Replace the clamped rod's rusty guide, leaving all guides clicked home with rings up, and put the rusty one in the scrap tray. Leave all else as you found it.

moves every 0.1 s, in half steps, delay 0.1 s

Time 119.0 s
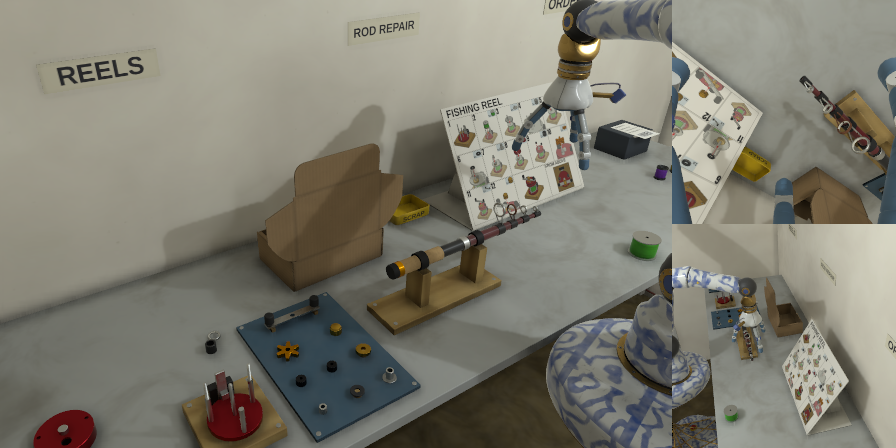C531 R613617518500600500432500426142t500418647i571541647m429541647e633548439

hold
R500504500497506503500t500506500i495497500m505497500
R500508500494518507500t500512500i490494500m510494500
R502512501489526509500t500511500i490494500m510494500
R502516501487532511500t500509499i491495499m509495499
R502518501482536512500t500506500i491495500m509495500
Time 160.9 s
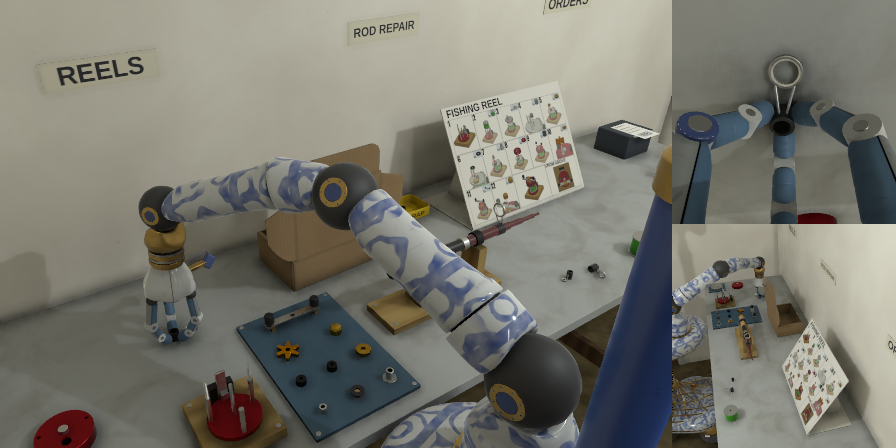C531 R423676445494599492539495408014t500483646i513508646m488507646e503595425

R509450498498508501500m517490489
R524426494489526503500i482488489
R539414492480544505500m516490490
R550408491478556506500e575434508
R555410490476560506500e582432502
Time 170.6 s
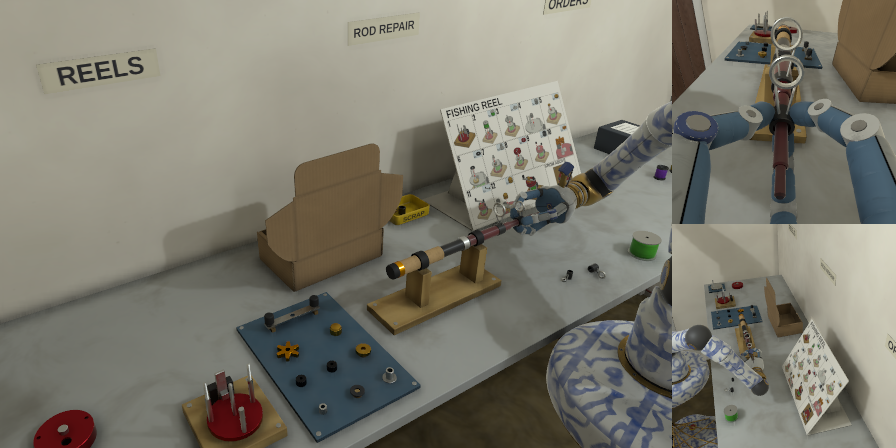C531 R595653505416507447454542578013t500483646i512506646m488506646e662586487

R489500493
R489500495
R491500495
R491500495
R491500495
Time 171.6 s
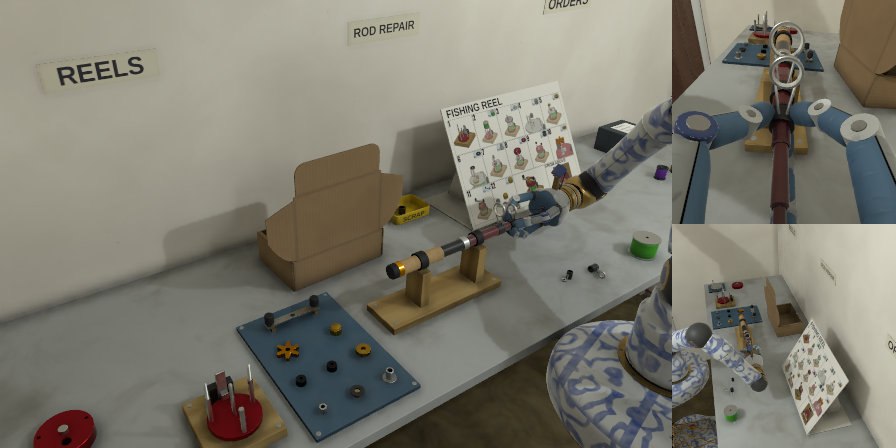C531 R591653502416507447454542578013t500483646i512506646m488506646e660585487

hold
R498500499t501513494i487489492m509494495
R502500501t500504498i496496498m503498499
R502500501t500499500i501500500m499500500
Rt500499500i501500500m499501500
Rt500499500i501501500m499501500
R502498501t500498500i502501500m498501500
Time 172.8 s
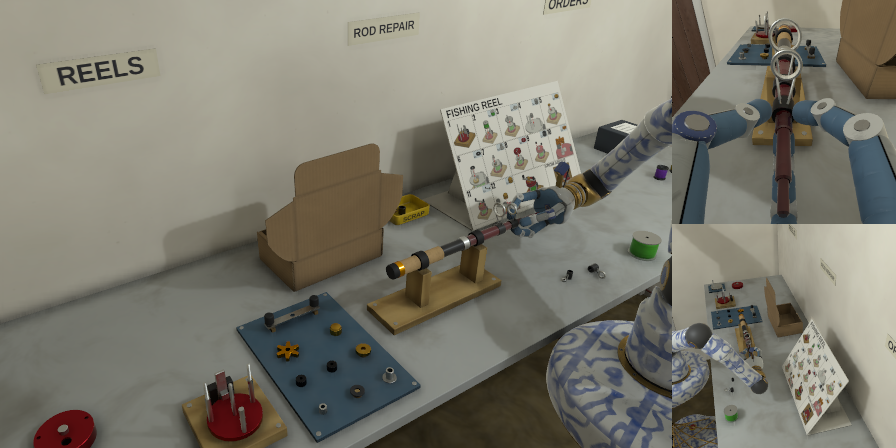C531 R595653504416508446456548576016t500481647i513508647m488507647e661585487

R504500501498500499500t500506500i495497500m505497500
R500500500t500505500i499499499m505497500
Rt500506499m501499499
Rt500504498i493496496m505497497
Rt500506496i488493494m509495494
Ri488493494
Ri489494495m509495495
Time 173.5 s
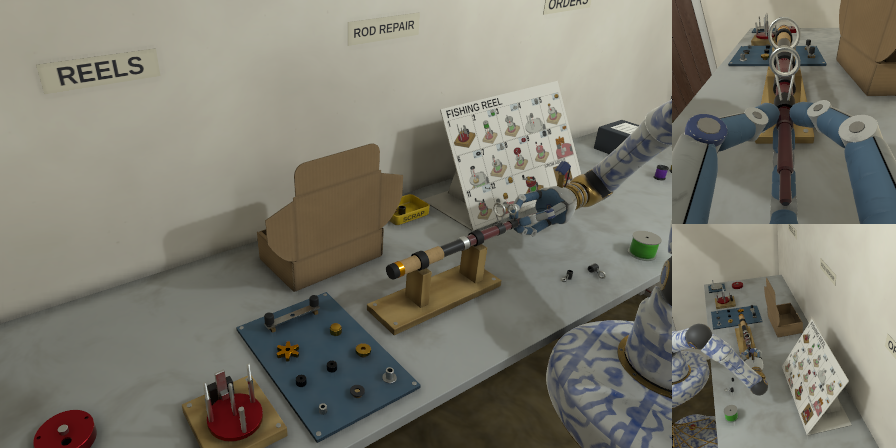C531 R595653504416507446457550575008t500487646i511507647m491505647e661586487

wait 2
R495498496t500505498i491495496m508497496
R489498493i492495496m507497496
R484500489
R479500486
R476498483i492495496
R474498480500498500500
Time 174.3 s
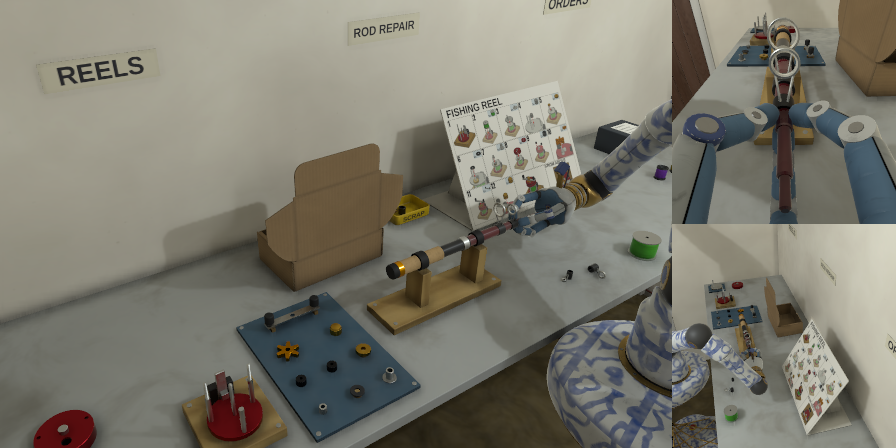C531 R594653504415507447457550575008t500487646i511507646m491505646e661585487

R474500480
hold
hold
R484500489t500503499i495496499m505497498
R491500493t500501500i498499500m502499500
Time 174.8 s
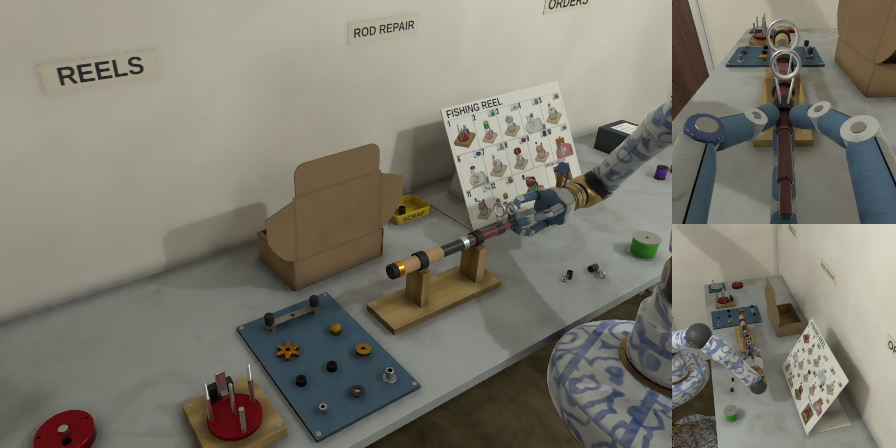C531 R594653503415507448457550576008t500487646i510507645m491505646e661585486

R497500497t500499500i501500500m499500500
R505498504t500499500i501501500m499501500
R523500515t500498500i502501500m499501500
R546500529t500498499i502501499m498501499
R564500540504500495500t500497499i503502499m497502499
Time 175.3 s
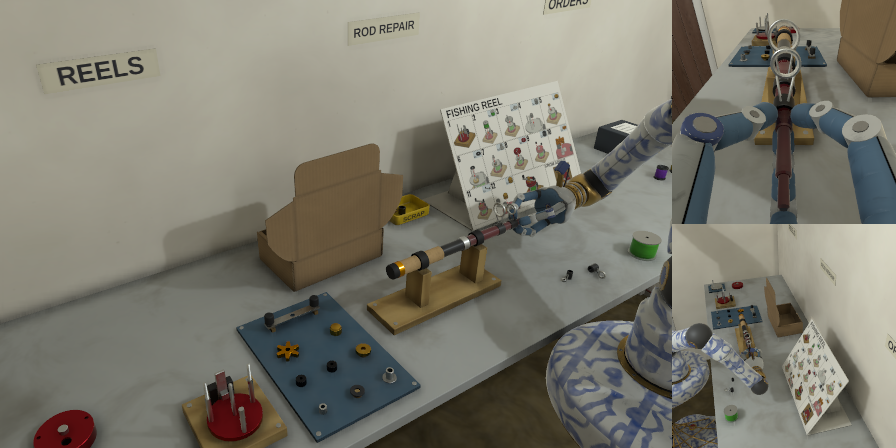C531 R596653504416507446456550575012t500485647i512508646m489506647e661586487

R569498542507500489500t500503500i499498501m503499500
R564496530517496482500t500503501m503499501
R555496513530492473500i498498501
R544496489541486472500t500504500i496497500m504497500
R537496471546482475500t500505500i496497500m505497500
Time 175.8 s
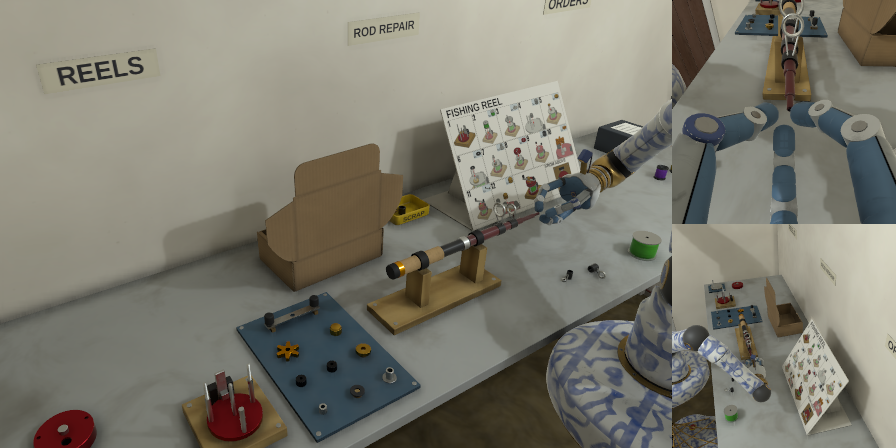C531 R613653513419525446461545580010t500486647i512507647m490506647e664584485

R537498464548478478500t500505500i496497500m505497500
R537498463550476478500t500505500i495497500m504498500
R535498462550476478500t500505500i495498500
R535500462548476478500t500502499i497499499m504498498
R530504467546474477500t500505498i494497497m507495496
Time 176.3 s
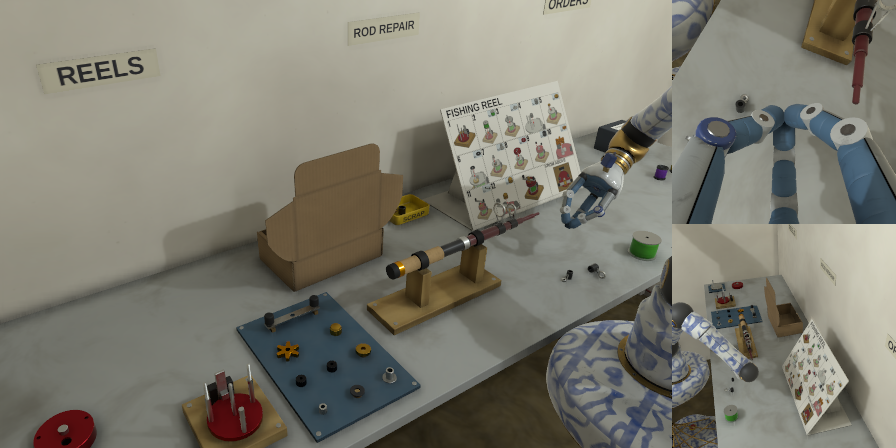C531 R624653504438564454451515586000t500492648i508504648m494504648e658565468

R527508470544472475500t500505497i494496496
R520514474542470474500m507496496
R516520480540470474500
R511526484539468471500t500505498i494497497
R506528485536468468500
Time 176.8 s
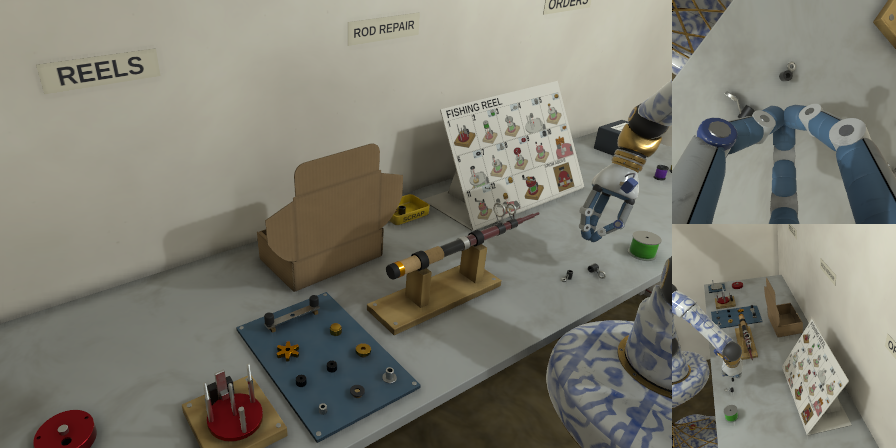C531 R632658497468592476429494570000t500493647i507504647m494504648e646551446

R503530490533468470500
R500530494529470471500
R499524496520478479500
R499516496514486485500
R501508498
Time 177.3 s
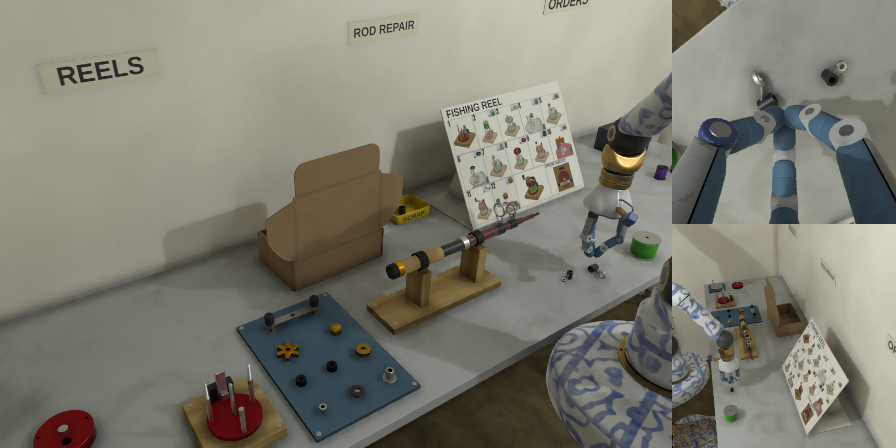C531 R633666495495600496412497548000t500493647i507504647m494504648e640548438

R498502499502498499500t500504498i495497497
Rm506497497
hold
R502500501t500504497m506497496
R504510501
R504522501498502499500
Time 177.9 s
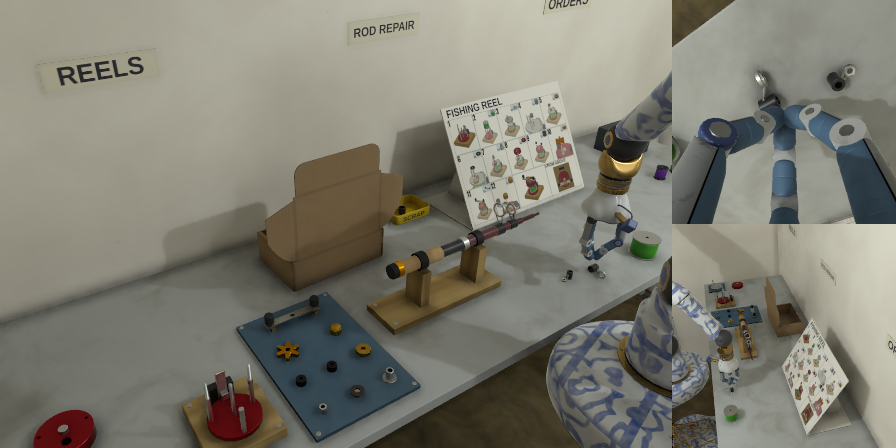C531 R633667495497600499411498546000t500493647i507504647m494504648e640548438

R501524502
R501522502500502500500t500504498
R502514501
R502508501
hold
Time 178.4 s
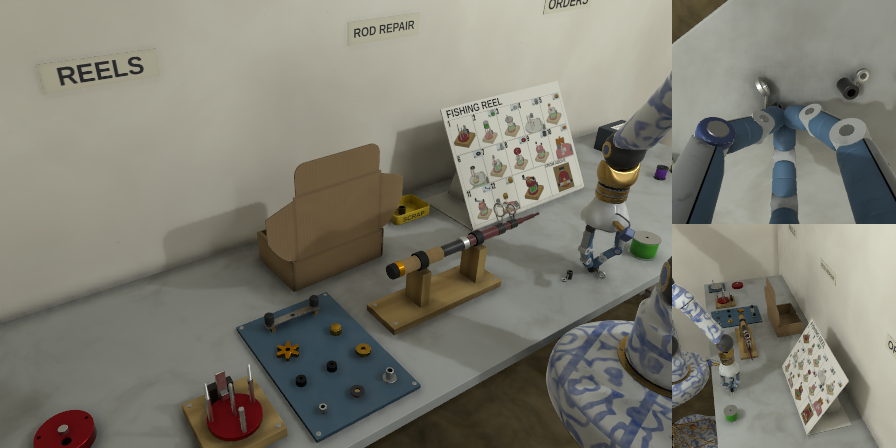C531 R634672496497600498412498547000t500493646i507504647m494504647e641549443

R500502500t500505498i493496496m507496496
R496502499t500508496i489494493m512493493
R495502496t500510495i488493492m513492492
R493504496
R491504495i488493493
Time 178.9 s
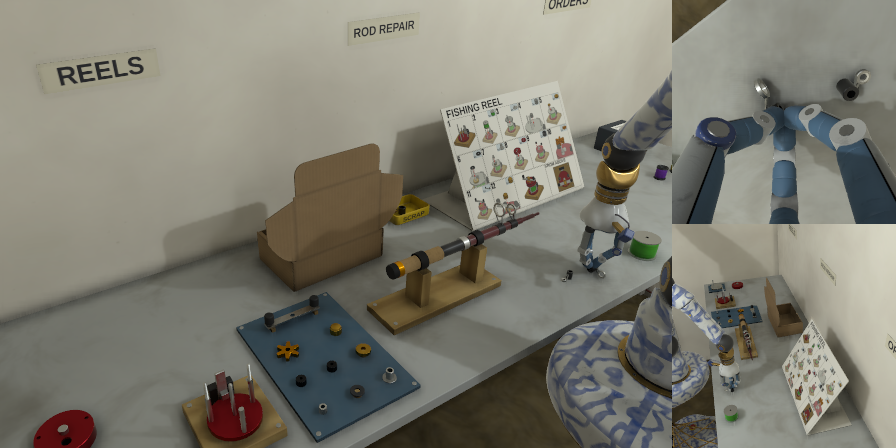C531 R634673496497600498412498547000t500493646i506503647m495504647e641549443

R491504493m513492492
R491506493
R491506493
R491508495
R491510495t500509496
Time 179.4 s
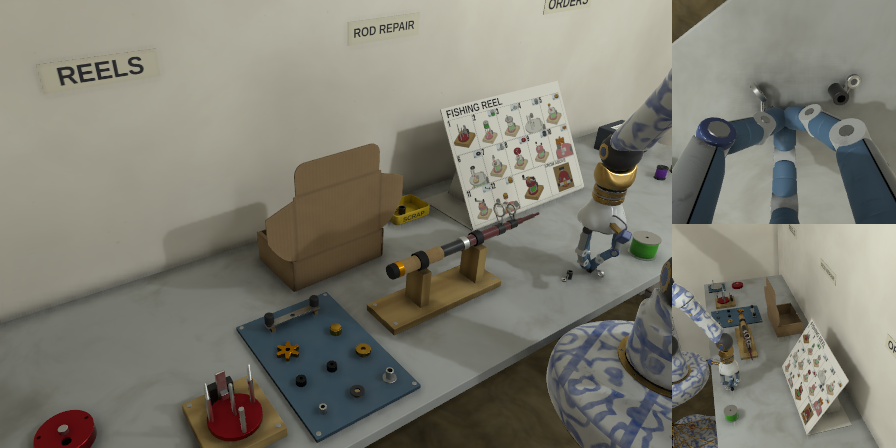C531 R632672495497600499412498547000t500494646i506504647m495504647e640549442

R493510496
R495512495
R495512495
R493506494
R494504492
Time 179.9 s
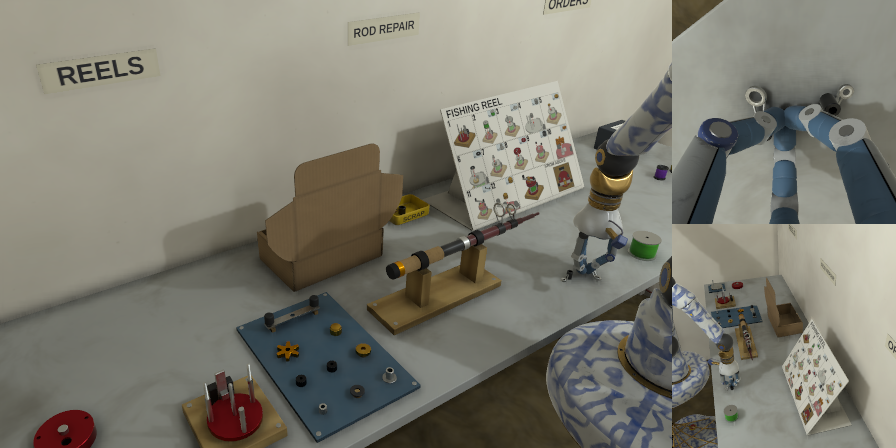C531 R630675493497600498412498547000t500494647i506504647m495504647e640549443

R496502491
R496496491t500507497i491495495m510493494
R498476493500498500500t500503498i495497497m506496496
R501460498502492499500t500503498m506497497
R507460504506472500500t500499499i500499498m501499498
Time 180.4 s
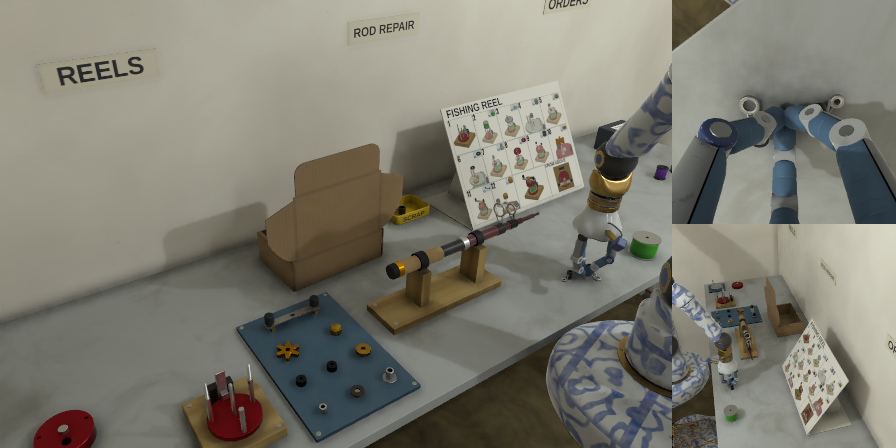C531 R629673491497600498411498546000t500493647i507504647m494504648e639549440

R514470510510452501500t500491500i507504499m493504499
R517478513512446501500t500485500i512507500m487508499
R513484512513448499500m487507500
R510488509510460501500
R509492507506474500500
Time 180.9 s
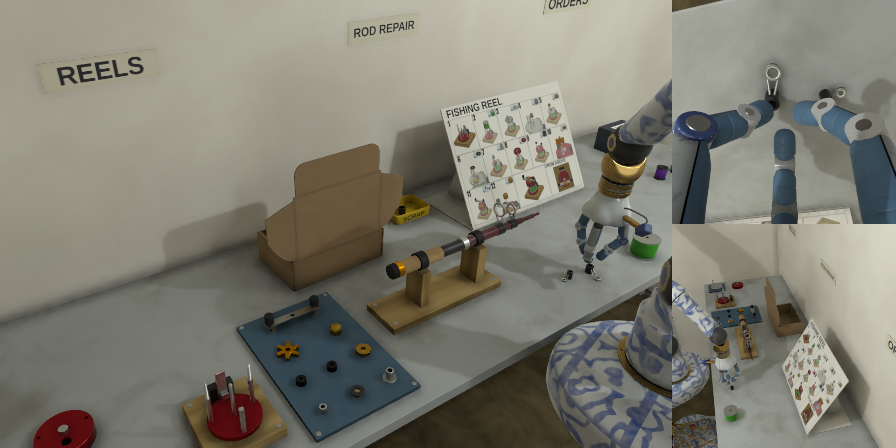C531 R632666494496600506401495509022t500480647i516509646m485510646e637547431

R503496503504486501500m499500500
R502498501502496501500
Rt500501500
R500500500
R500504500500502500500
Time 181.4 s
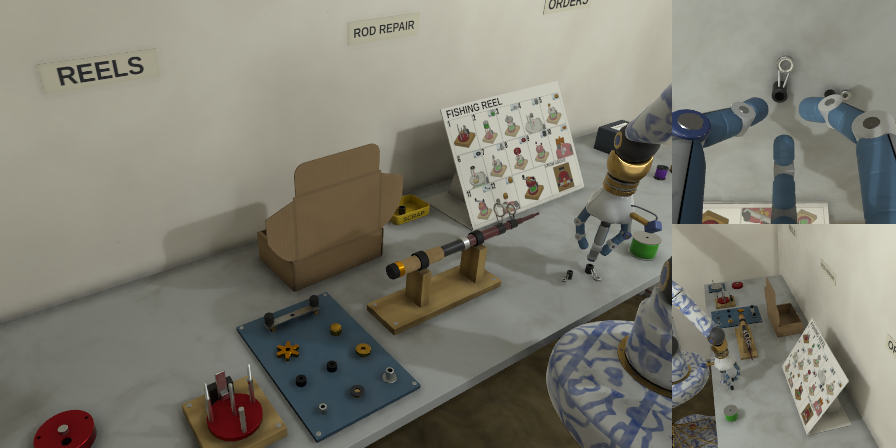C531 R633664494494599509400495497028t500478647i519511647m481511647e637547429

R501514502500514500500
R501526502500528500500
R503536505500530500500
R503538505500526500500t500503500i497499500m503499500
R501534502500516500500t500505500i495497500m505498500
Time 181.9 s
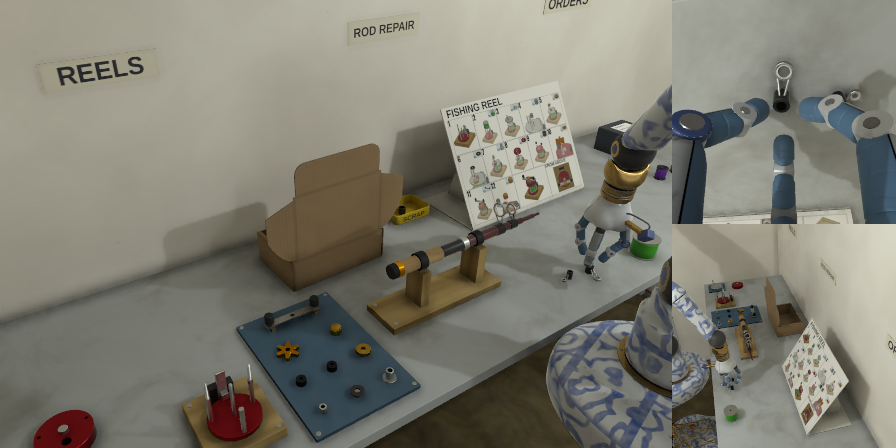C531 R633670495496599510401495513028t500478647i519511647m481511647e639547434

R500528500t500505500m504498500
R501516498t500505500i495497500m505497500
R500506500t500505500i495497500m504497500
R500500500t500505500i495497500m504497500
Rt500503500i497498500m505497500
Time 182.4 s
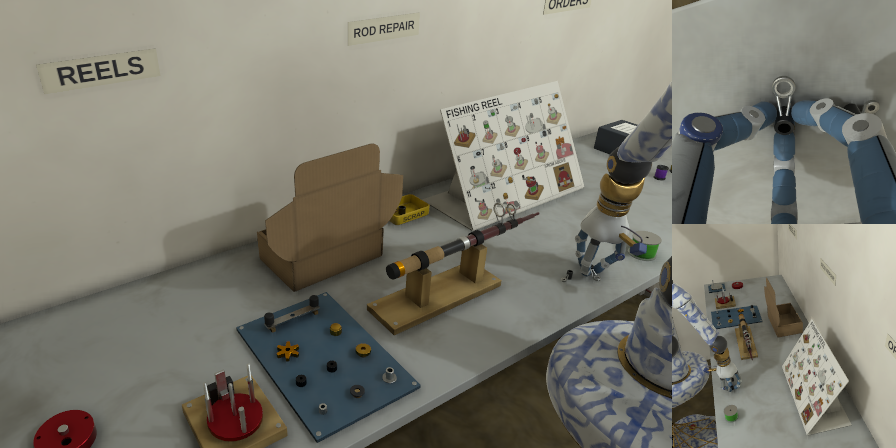C531 R634676495497599510402495519013t500486647i513507647m487508647e640549440

Rt500503498i495497497m505497497
Rt500509495i488493492m511493493
R500496500t500514492i481489487m517490488
R500472500495504503500t500515492i480489487m518490488
R499448502492510508500t500515492i481489488
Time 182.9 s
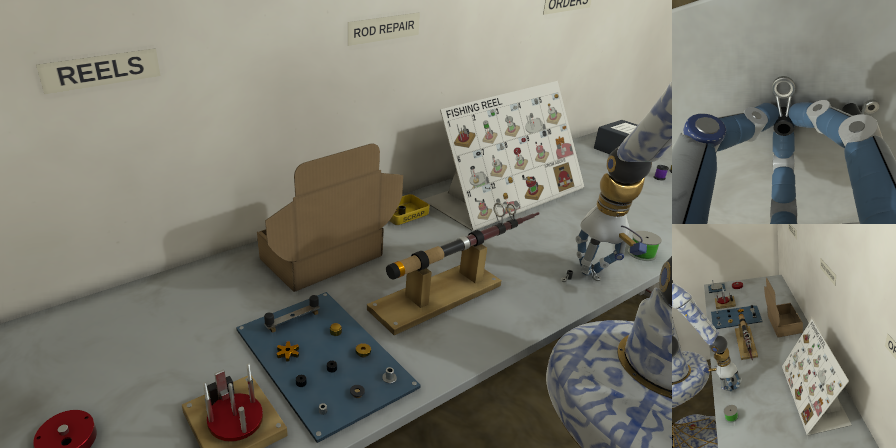C531 R634675495496599509402495520009t500487646i511506646m489506646e640548438

R501442504481522517500
R500446506472532527500
R502454509466538532500
R500460508464540534500e540514542
R495470511460538531500
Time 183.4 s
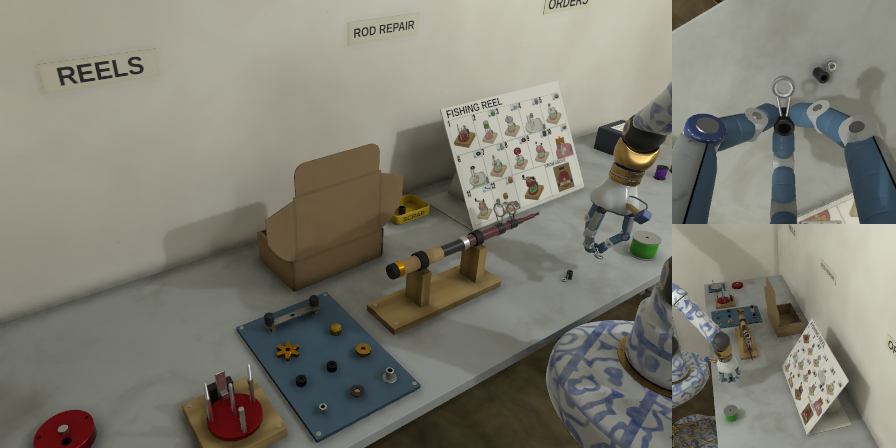C531 R633660496476597491413483547009t500487646i511506646m489506646e644549440

R491474516457536528500
R484480520454534525500
R481488524450534522500
R476494529447532519500
R473496532446528516500
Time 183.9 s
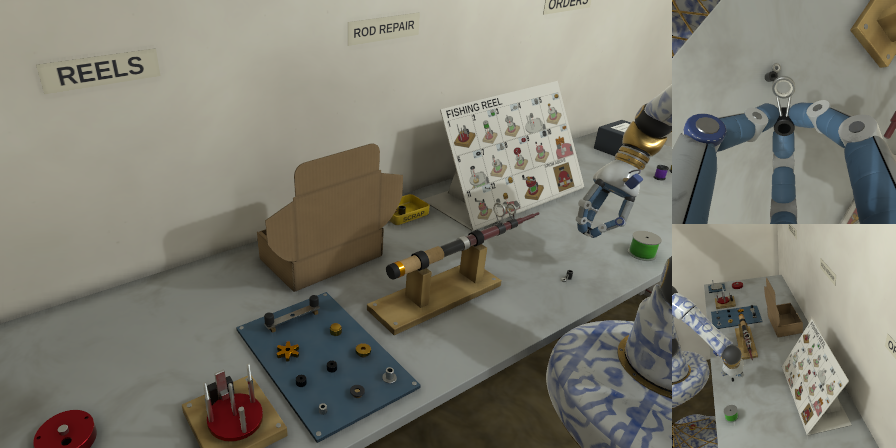C531 R629654500449579466437493578009t500487646i511506646m489506646e655558459

R471500531446528516500
R469502531446528516500i482488488m517492490
R469502531446526514500
R469502531446526514500
R469502531448524517500
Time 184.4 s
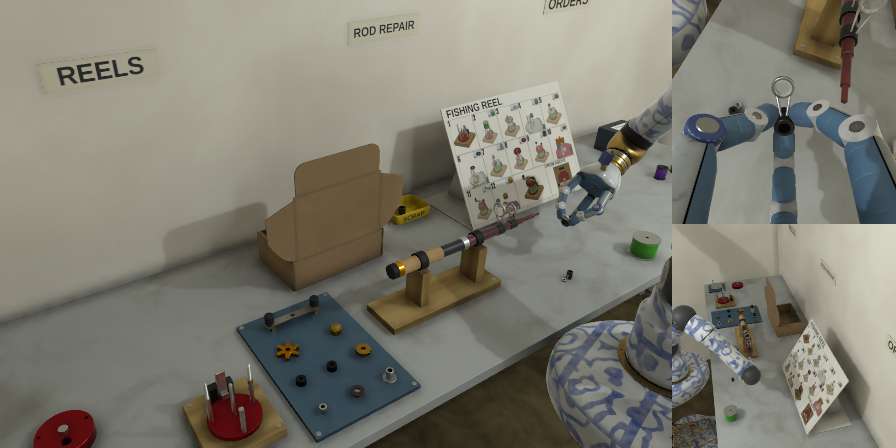C531 R620652508429548448457529586009t500487646i512506646m489506646e660574478

R471502529453520518500
R473502524466514518500
R479502517479508515500
R490502508
hold
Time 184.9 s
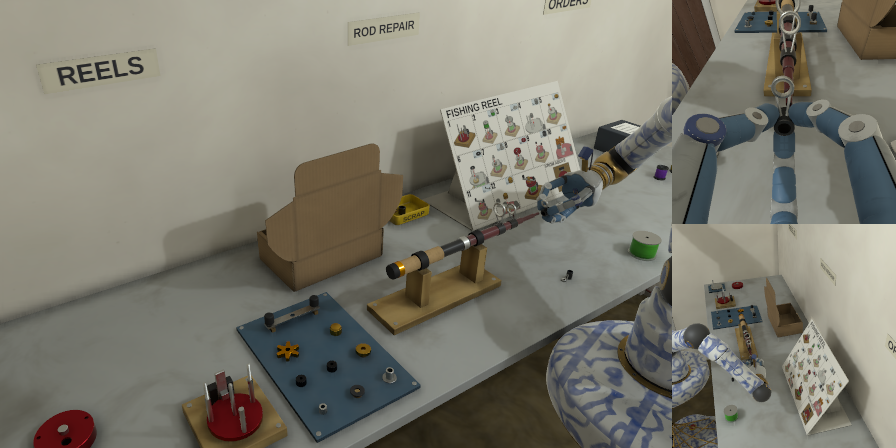C531 R612652515418520447462550578009t500487646i512506646m489506646e663586487

R500500500
hold
R500500500499500502500
R495498496496500501500
R491498495491500502500
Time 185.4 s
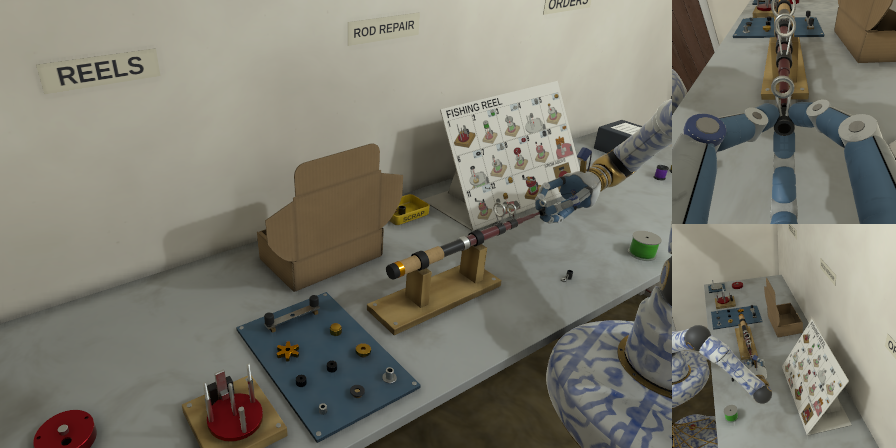C531 R612652515418519447462550577009t500487646i512506646m489506646e663587487

R489498495493500502500
R491500495495500503500
R491500493497500503500
R491500493497500503500
R491500493497500503500
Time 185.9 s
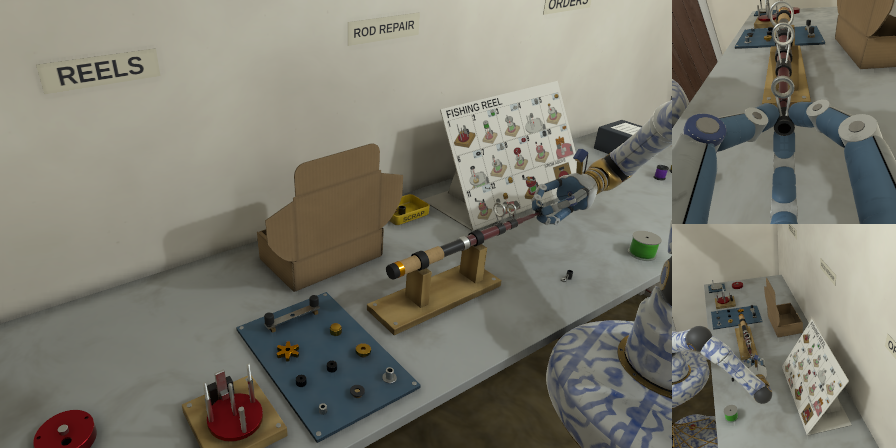C531 R610652513417515446461554575009t500487646i512506646m489506646e662587488

R489500495499500504500
R489500495499500504500
R491500493497500503500
R493502496
R495502496499500502500
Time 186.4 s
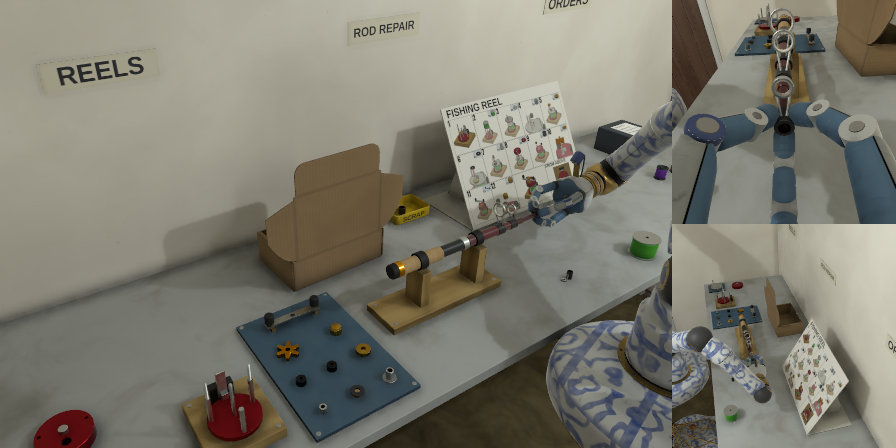C531 R607652512417511446459554574009t500487646i512506646m489506646e662588488

R495502496
R493500496
R489500495
R489500493499500502500i481488487m516491490
R491500495
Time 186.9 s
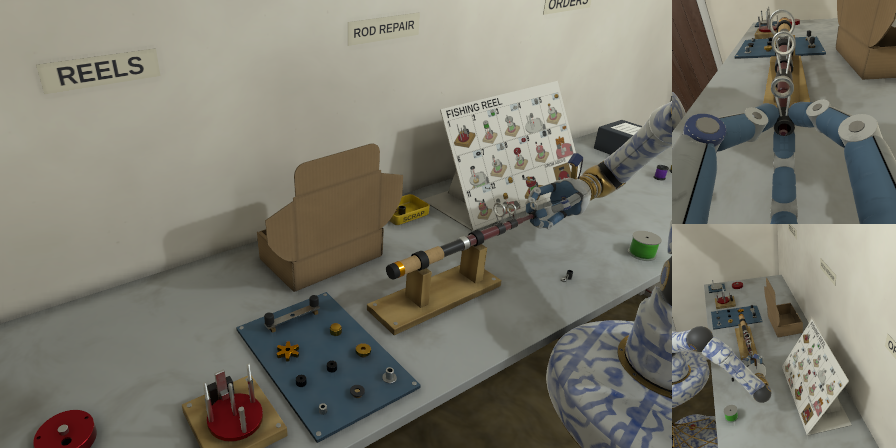C531 R605652511417510446458554573009t500487646i512506646m489506646e662588488

R491500495
R491500495
R489500495
R489500495498500501500
R489500495
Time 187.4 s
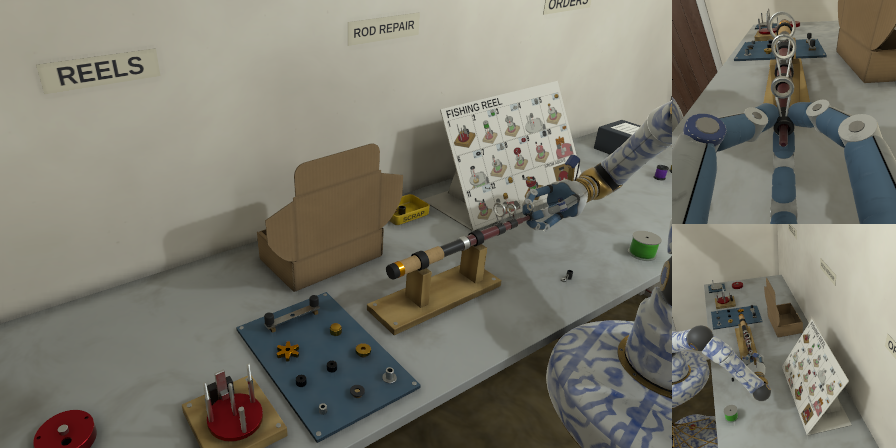C531 R603652509417509446458554573009t500487646i511506646m489506646e661587488

R491500495
R491500493
R489500493
R489500495499500502500
R491500495
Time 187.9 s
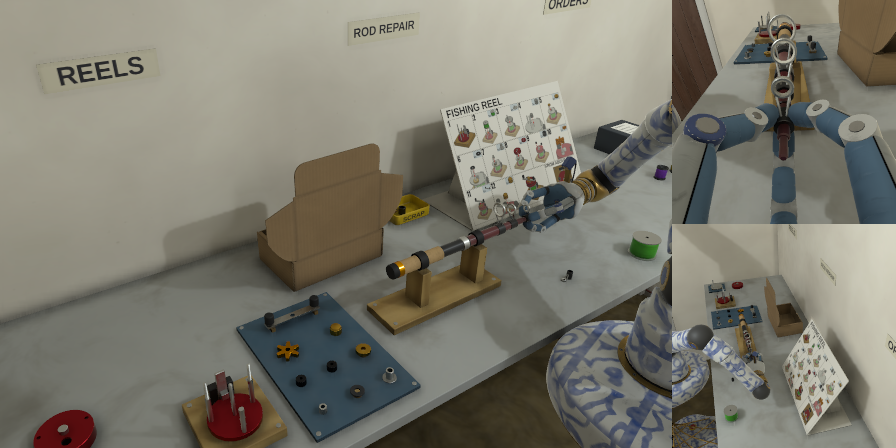C531 R601652507417508445458554573009t500487646i511506646m489506646e660587488

R491500495
R491500495
R491500495
R493500496
hold
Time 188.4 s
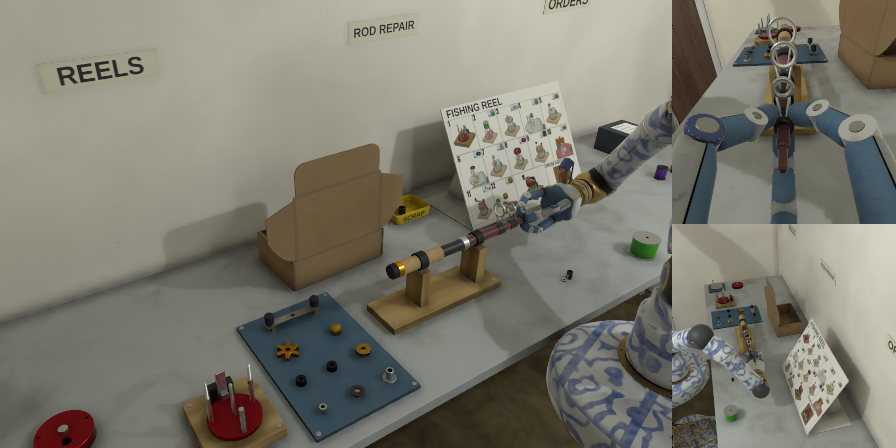C531 R599652507416507446457554573009t500487646i511506646m489506646e660586488

hold
R498500499t501515492i482488488m515492491
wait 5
R498500499t500509496i490493494m509495496
R500500500t500501500i499499500m501499500
Rt500499500i501500500m499500500
Rt500499500i501501500m499501500
Rt500498499i501501499m498501499
R500500500t500498499i502501499
R509500505504500501500t500493500i506504500m494504500
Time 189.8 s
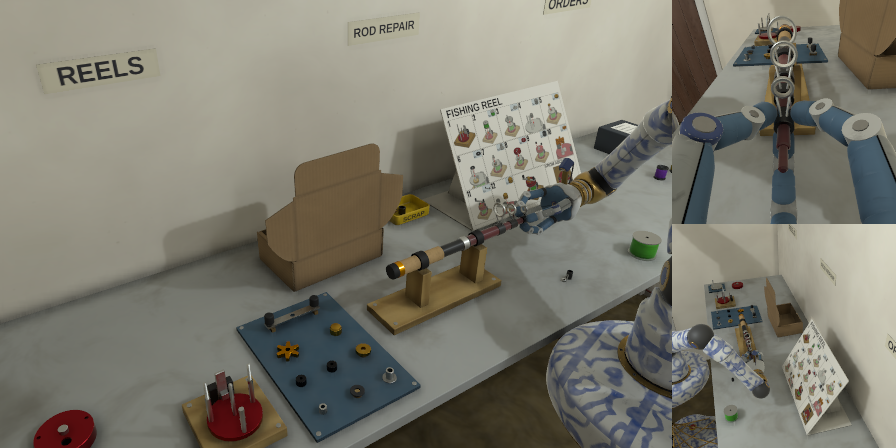C531 R599652507417507445457554572015t500484646i514507646m487507646e660587488

R518500509506500502500t500502501i498500501m501500501
R518500511506502502500m503499501
R514500508506502502500t500505500m504498500
R509500505t500506500i494497500m505497500
Rt500506500i494497500m505497500
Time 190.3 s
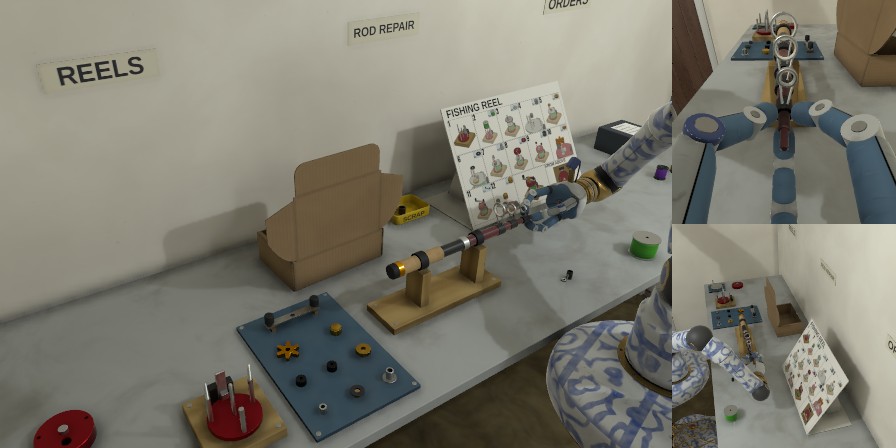C531 R603653509416508447457550575011t500487647i512507647m488507647e662587488

Rt500506500i494496499
Rt500501499i499499499m505497500
Rm503498500
Rt500507497i492495496m505497497
Rt500511496i488493494m508496495
Rt500510496
Rm507496495
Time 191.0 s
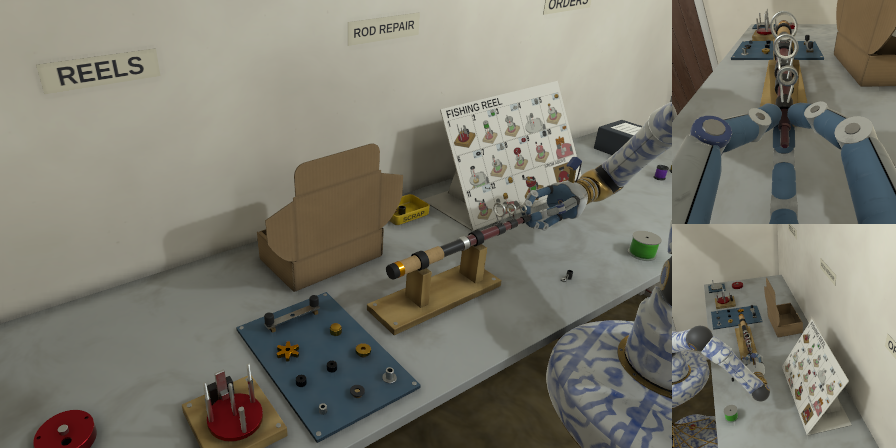C531 R603653509416508447457550575004t500490647i510506648m492505647e662587488

hold
Rt500508496i490493494
R494502498i491494495m506496496
R491502495t500507497i492494496m505497497
R489500495
R489500495502498501500t500506497i493494496
R489500495511498505500t500507497i492494496
R488502492520500512500
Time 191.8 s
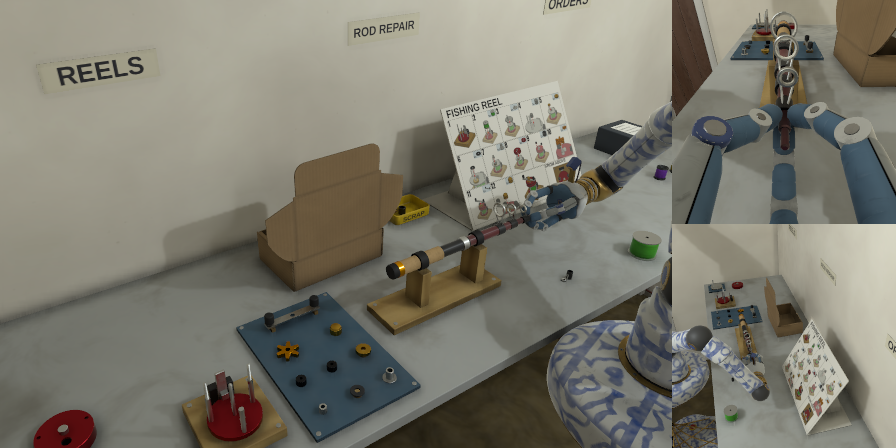C531 R603653509416509446456548576004t500490647i509506647m492504646e662587488

R484502489514500510500
R478500488505500504500i493494496
R473500484
R470502481
hold
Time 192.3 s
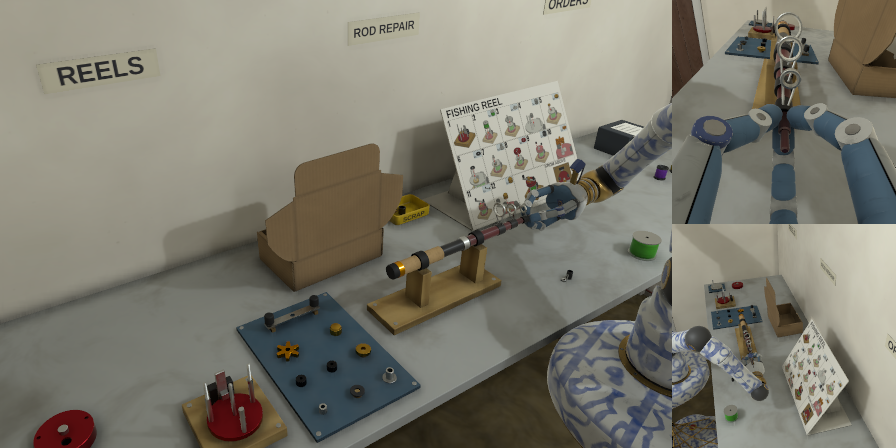C531 R602653508415508448455539580004t500490647i508507646m492504646e663586487

hold
R470502481
R466500480
hold
R466502480
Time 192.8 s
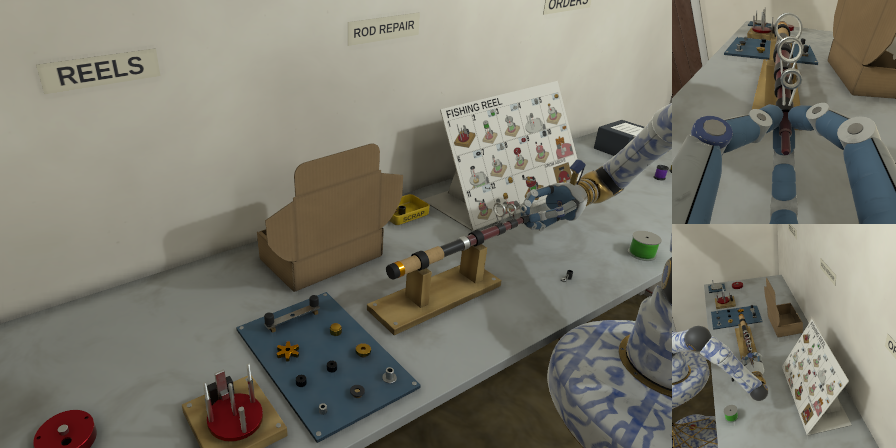C531 R602652508415508448455539580004t500490647i509507646m492505646e663586487

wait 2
R477502487t500503499i496497499m503498499
R486500492t500499500i499500500m500500501
R493500496i501500500m499500500
R501500502499498498500t500498500i502501500m499501500
R519500515491498489500t500498500i503501500m498501499
